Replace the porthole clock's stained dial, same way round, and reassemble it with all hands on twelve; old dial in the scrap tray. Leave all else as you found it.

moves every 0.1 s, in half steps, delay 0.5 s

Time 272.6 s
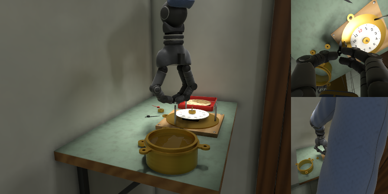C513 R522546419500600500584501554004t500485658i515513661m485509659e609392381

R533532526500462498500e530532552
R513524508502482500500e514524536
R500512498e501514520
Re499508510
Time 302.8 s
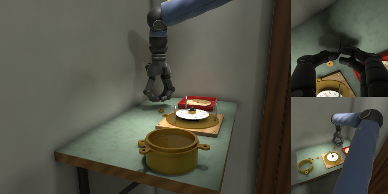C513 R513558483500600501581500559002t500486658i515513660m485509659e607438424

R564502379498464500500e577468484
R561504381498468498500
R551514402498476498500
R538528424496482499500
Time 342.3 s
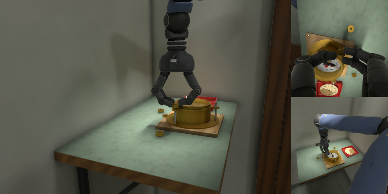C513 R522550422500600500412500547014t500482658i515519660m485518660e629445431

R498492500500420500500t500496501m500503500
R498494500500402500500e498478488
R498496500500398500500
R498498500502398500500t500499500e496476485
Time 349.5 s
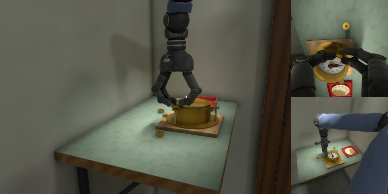C513 R522550422500600500409500541022t500477658i515524661m485518661e628437427

R498498500502398500500e494474483
R498500498502398500500m500499500
R498496498500402500500e497490494
R498498498500408500500
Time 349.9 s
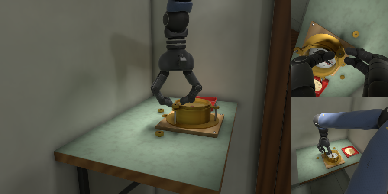C513 R521549423500600499402500479027t500475658i515524660m485525660e628432424

R498498498500410500500
R497498496500404500500e490478483
R497496496500402500500
R496496498502398500500e491474479
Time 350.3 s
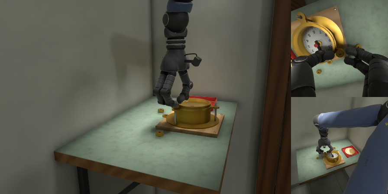C513 R521549423500600500441500419026t500475658i515524660m485524660e626427421

R498498498502398500500
R499498496500398500500e489472476
R499498496500398500500
R499496496500398500500
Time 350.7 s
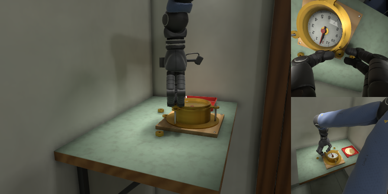C513 R521549423500600500506500400026t500475658i515524660m485524660e625423417

R501498496500400500500e487474476
R501498496500400500500
R499498496500400500500
R499498496500400500500e487476472
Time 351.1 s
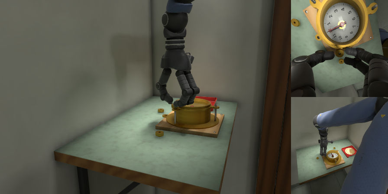C513 R520549423500600500572500430026t500475658i515524660m485524660e623417412

R501498496500398500500
R501496496500400500500e486474470
R500496498500398502500
R500498498500400502500e484476470
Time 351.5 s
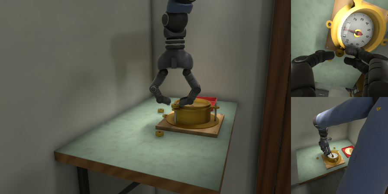C513 R521549422500600500600500496026t500475658i515524660m485524660e620411407

R500500498500398500500
R499500496502398500500
R501502496500420500500t500505500i500495500m500495500
R500502498500462500500e498504504
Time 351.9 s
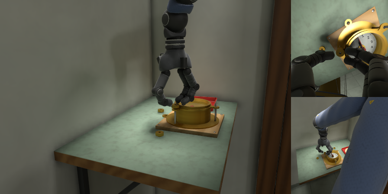C513 R521549422500600500577500564026t500475658i515524660m485524660e617405400

R500502500i500495500m500495500
Rt500503500i500495500m500495500
Ri500501500m500495500
Rt500498500m500495500
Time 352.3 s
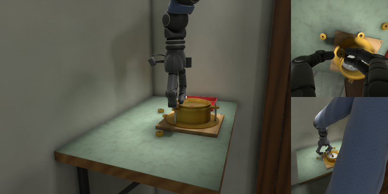C513 R521550422500600500519500598024t500476658i515523660m485523660e613400393

Rt500499500i500499500m500499500
R499498496500520500500t500504498i500494498m500496498e518526536
R496498498500556500500t500509495i500491496m500493495e529544558
R498500498500586500500t500511494i500488494m500490494
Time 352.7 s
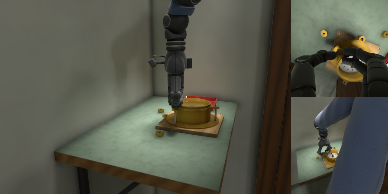C513 R521550422500600500515500599015t500480659i515519661m485516660e613401394

R498498498500598500500
R496498498500602500500t500511495m500490495
R498498498500602500500e512532534
R498498498500602498500t500511494
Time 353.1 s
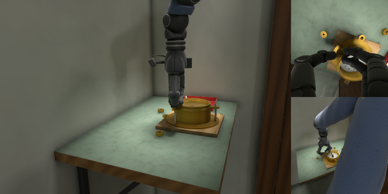C513 R521550422500600500532500595014t500481658i515519661m485516661e617405400

R498498500500602498500
R500498500500602500500e510534530
R500498500500602500500
R500498500500602498500
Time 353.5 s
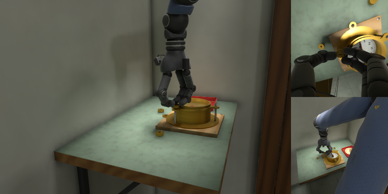C513 R521550422499600500587501550014t500481658i515519661m485516661e621412408

R500498500500600498500e507530525
R502498500500600500500
R502498498500602500500
R502498498500600500500e505530523
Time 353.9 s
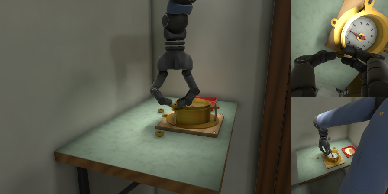C513 R520550422499600500598501478014t500481658i515519661m485516661e623418413

R502498498500600498500
R502498498500600498500
R504498499498596500500e505516511
R504498499500592502500
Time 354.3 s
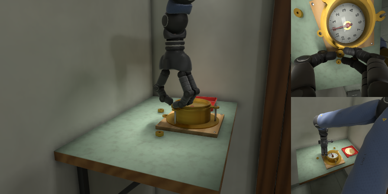C513 R520550423499600500558500418014t500481658i515519661m485515661e625425419

R504498497500594500500e506518513
R504498497500598500500
R502498496498600500500
R502498496498600500500e506530519
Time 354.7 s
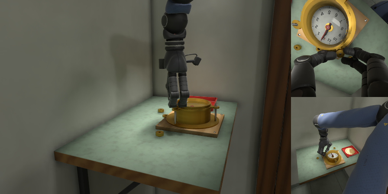C513 R521550423500600500491500400014t500481658i515519661m485516661e626429422

R503498494500602500500
R503498494500600500500
R501498494500600500500e504528517
R501498494500600500500
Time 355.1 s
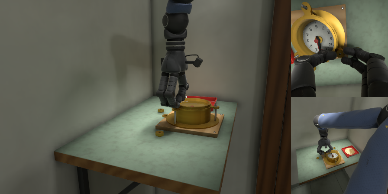C513 R521550423500600500429500430014t500481658i515519661m485516661e628433425

R501496494500602500500e500524512
R499496496500592500500t500508496i500492496m500493496
R499496496500556500500t500502499i500498499m500498499e500504502
Rt500499500i500501500m500501500e501488494
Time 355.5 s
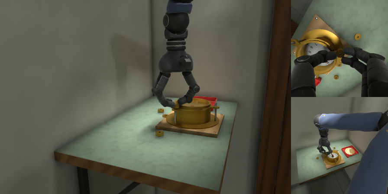C513 R521550423500600500400500496014t500481658i515519661m485516661e629439428

R499496496500502500500t500497500i500503500m500503500e500478488
R498494498500492500500t500496500i500504500m500504500e500478488
R498492498500456500500t500494500i500506500m500507500e500478488
R500494500500420500500t500496500i500503499m500506499e500478488
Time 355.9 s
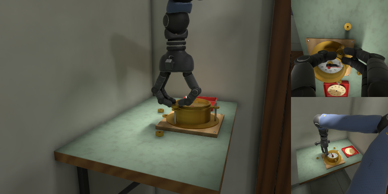C513 R521550423500600500415500553014t500481658i515519661m485516661e629442429

R498494500500402500500i500501499m500504499
R498496500500400500500e496476485
R498498498500400500500
R498498498500400500500e494476483
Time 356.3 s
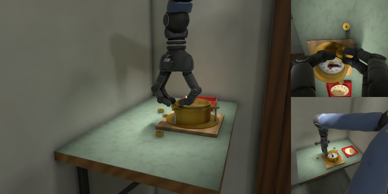C513 R521550422500600500410500543022t500477658i515523661m485520661e628436427

R496498498500404500500
R498496500502408500500e497492494
R498498498502408500500
R498500498500404500500
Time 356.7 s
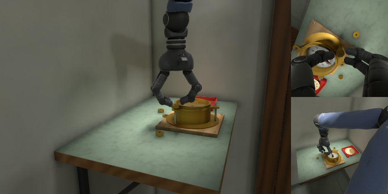C513 R521549423500600500404500473027t500475658i515524660m485524660e628431423

R496498498500400500500e490476483
R496496498500398500500
R497496496502400500500
R499498496500400500500e491476479
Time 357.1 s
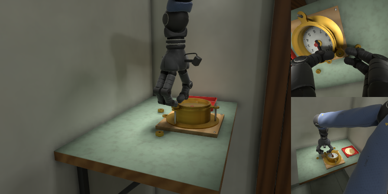C513 R521549423500600500442500418027t500475658i515524660m485524660e627428421

R499498496500398500500
R499498496500398500500
R499498496502398500500e489472476
R499498496502400500500
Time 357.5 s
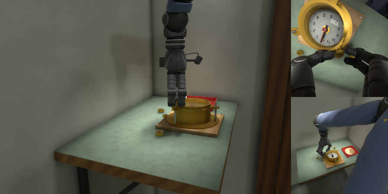C513 R521549423500600500511500401027t500475658i515524660m485524660e625422417

R499496496500398500500e485470472
R501498496500398500500
R501496496500400500500
R501498496500400500500e485476472
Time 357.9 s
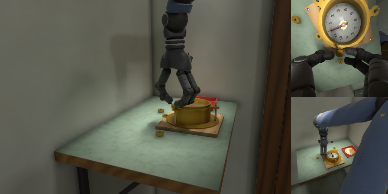C513 R521550423500600500575500434027t500475658i515524660m485524660e623416412

R498498498500398500500
R501498496500398500500
R500496498500400500500e484474470
R500498498500398500500
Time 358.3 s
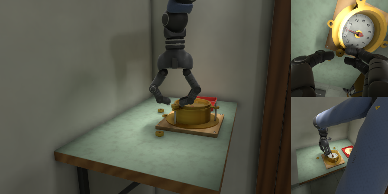C513 R521549422500600500600500502027t500475658i515524660m485524660e620410406

R500500498500398500500
R501502496500402500500t500504500i500497500m500497500e481480471
R500502498500434502500t500506500i500495500m500495500
R500500498i500495500m500495500e501506508
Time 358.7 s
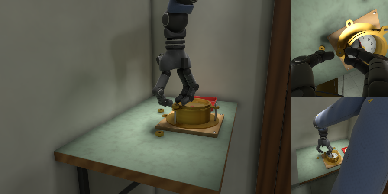C513 R521549422500600500573500568027t500475658i515524660m485524660e616404399

R500502498500496500500t500503500i500495500m500495500e506514519
Rt500502500i500498500m500495500
Rt500502500i500500499m500495500
Rt500498501m500495500
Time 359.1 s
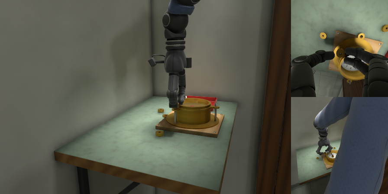C513 R521550422500600500517500599021t500478658i515522660m485522660e612400392

R499498496500504500500t500501499i500496498m500497498
R498498498500534500500t500506496i500492497m500493496e521532543
R498498498500570500500t500511494i500489496m500490494
R498498498500594500500i500489495
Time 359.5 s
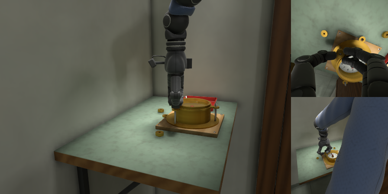C513 R521550422500600500515500599015t500481658i515519661m485517661e613401394

R499498496500602498500
R499498496500602498500
R498498498500602500500
R498498498500602500500
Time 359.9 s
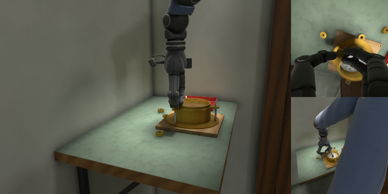C513 R521550422500600500537501593014t500481658i515519660m485516661e617405400

R498498498500604500500e510532530
R500498498500604498500
R500498498500604498500
R500498498500604500500
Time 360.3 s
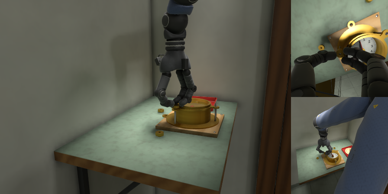C513 R521550422500600500589500545014t500481658i515519660m485516661e620412407

R500498498500602500500e509530525
R500498498500602500500
R500498498500602498500
R500498498500602500500e505532525
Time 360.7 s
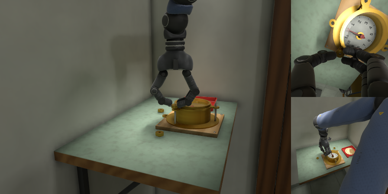C513 R520550423500600500593500463014t500481658i515519660m485516661e623418413

R500498498498602500500
R502498498498596500500
R502498498500590500500e503514508
R502496496500592500500
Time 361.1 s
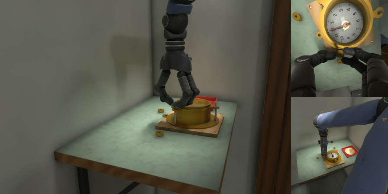C513 R520550423500600500552500415014t500481658i515518660m485516661e625424418

R501496496500596500500e502520512
R502498496498600500500
R502496496500602500500e506528519
R501496496500604500500
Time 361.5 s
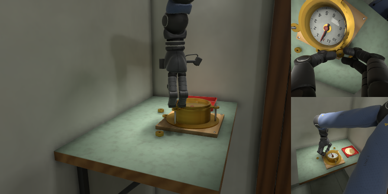C513 R521551423500600500485500401014t500481658i515519660m485516661e626429422

R501496496500604500500e506528519
R501496496500602502500
R501496496500602500500e506528517
R501496496500600500500
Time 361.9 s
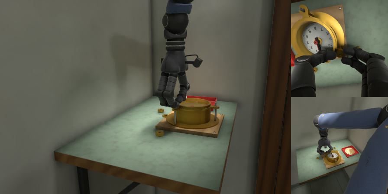C513 R521550423500600500424500435014t500481659i515518661m485516661e627433424

R501496496500602500500e504526515
R501496496500580502500t500505497i500495497m500495497e505516509
R500496498500540500500t500500499i500499500m500499500e502496498
R498496498500510500500t500498500i500502500m500502500e499484492
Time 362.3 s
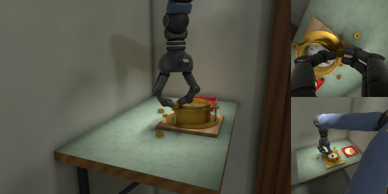C513 R521551423500600500400500503014t500481659i515518661m485516661e628438428

Rt500497500i500503500m500503500e500478488
R498494498t500495500i500505500m500505500e500478488
R500492498t500495500m500507499e500478486
R498486498t500497500m500505499e500476486
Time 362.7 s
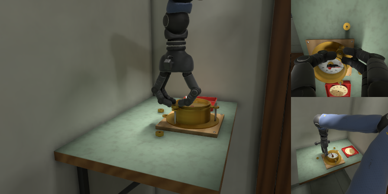C513 R521551423500600500416500554014t500481658i515519661m485516661e629441429

R498482498e500474484
R498484498i500500499e502478486
hold
R500496498
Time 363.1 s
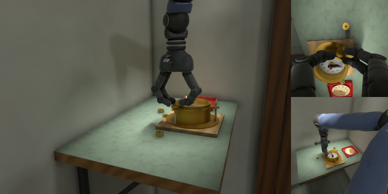C513 R521550423500600500416500555023t500476658i515523661m485521661e628435426

hold
hold
hold
R484490484500484500500t500502500i500499500m500499500
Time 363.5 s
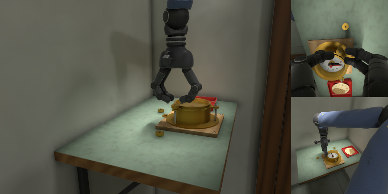C513 R521547422500600500416500554026t500475658i515523660m485524660e628431423

R471482472500464500500t500504499i500498499m500497499
R462484465500434500500t500501500i500499500m500499500e462476479
R464494467500410500500e461472477
R469502472500398500500e463474477
R473504474500398500500e467478478
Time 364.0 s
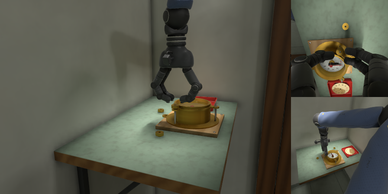C513 R521547422500600500416500554026t500475658i515523660m485524660e627430422

R473506474500396500500e469480478
R475508477500396500500e469480478
R476514479500394500500e469480478
R482518482500396500500e470484480
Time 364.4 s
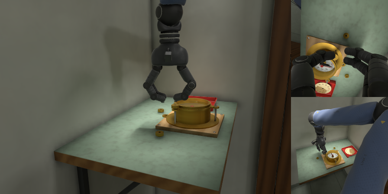C513 R514545416500600500400500504023t500477658i515522660m485522660e619424417

R486524484500396500500e474486481
R489526489500396502500e476488483
R491532491500394502500e476490483
R495534493500396500500e474492485
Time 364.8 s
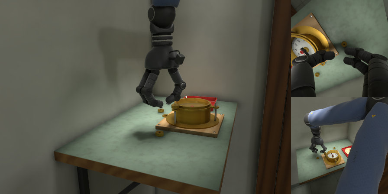C513 R509547412500600500424500434024t500476658i515522660m485522660e612419412

R499538496500396500500e473496487
R498540498500400500500e473496489
R498536498500430502500e478504495
R498526498502464502500
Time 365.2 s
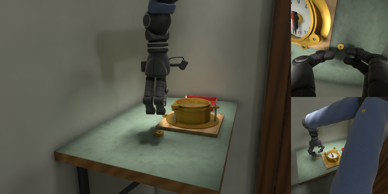C513 R506553409500600500491500400024t500476658i515522660m485522660e606416407

R500512498502488500500
R500502498500496500500
hold
hold
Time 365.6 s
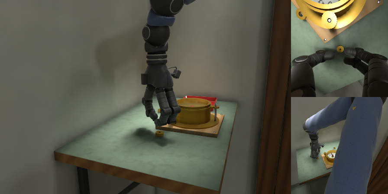C513 R506561409501600500559499419024t500476658i515522660m485522660e600414404

hold
R500510498
R500520498
R500522498
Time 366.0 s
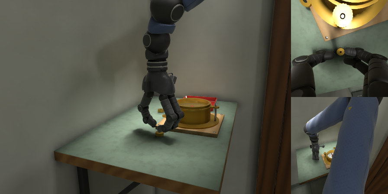C513 R506564409500600500567500426024t500476658i515522660m485522660e600415405

R500516498
R501510496
R498506498
R498502498
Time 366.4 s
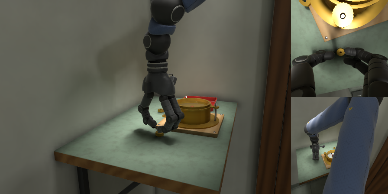C513 R506567409500600500567500425024t500476658i515522660m485522660e599416406

hold
Rt500503500i500496500m500496500
Rt500504500i500495500m500495500
Rm500495500
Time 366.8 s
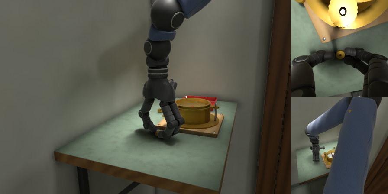C513 R506569409500600500567500425024t500476658i515522660m485522660e598418407

Rt500500501i500495500m500495500
Rt500499500i500499500m500499500
Rt500502499i500499499m500499499
Rt500505497i500498498m500498498
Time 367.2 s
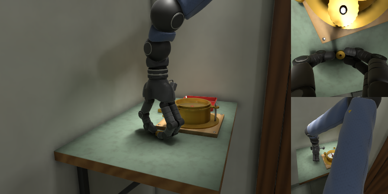C513 R506570409500600500567500425019t500479658i515520660m485520660e598418407

Ri500497498m500497498
Rt500506497i500495498m500496498
R498494498t500505498m500496499
R498488498
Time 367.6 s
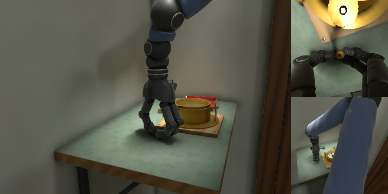C513 R506570409500600500567500425017t500478659i515518660m485517660e598418407

R500482498
R500478498i500496499
R498480498
R498486498
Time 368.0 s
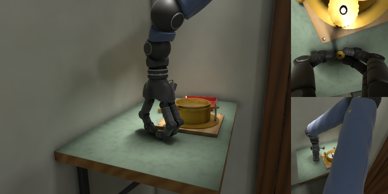C513 R506569409500600500567500425014t500480658i515517659m485517659e598418407

hold
hold
hold
R498470498500486500500e502480482
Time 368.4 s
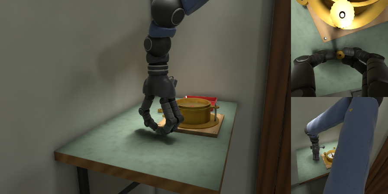C513 R506566409500600500567500425014t500480658i515517660m485516660e600416406

R500440498502468500500
R512414500502440500500
R526410503500416500500e538434442
R547430514500406498500e543438445
R564454520500406498500e548450456
